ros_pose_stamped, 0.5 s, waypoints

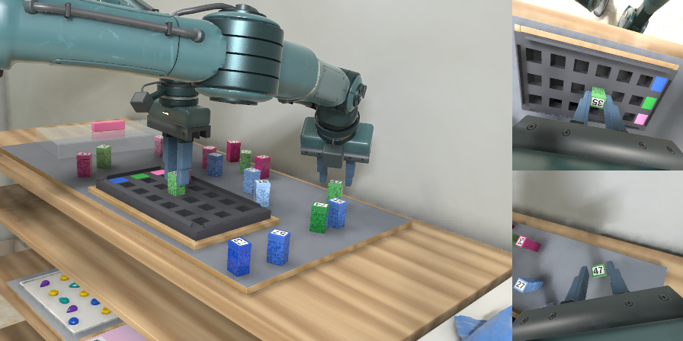R 689 -30 66, 41 42 -81, 71 -70 0, 34. L 428 61 66, 0 0 -100, -25 97 0, 24. Base. Camera 83 -792 358, 48 83 -29, 87 -49 6
right_pose: {position: {x: 0.6888, y: -0.0303, z: 0.0658}, orientation: {x: -0.878, y: -0.369, z: -0.281, w: 0.120}}
right_gripper: {position: 0.0335}
left_pose: {position: {x: 0.4282, y: 0.0614, z: 0.0660}, orientation: {x: -0.126, y: 0.992, z: 0.002, w: 0.000}}
left_gripper: {position: 0.0235}
base: {forward: 0.0000, left: 0.0000, turn_left: 0.000}

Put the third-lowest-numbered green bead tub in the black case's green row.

right_pose: {position: {x: 0.6890, y: -0.0304, z: 0.0555}, orientation: {x: -0.878, y: -0.369, z: -0.281, w: 0.119}}
left_pose: {position: {x: 0.4283, y: 0.0614, z: 0.0562}, orientation: {x: -0.126, y: 0.992, z: 0.002, w: 0.000}}
left_gripper: {position: 0.0137}
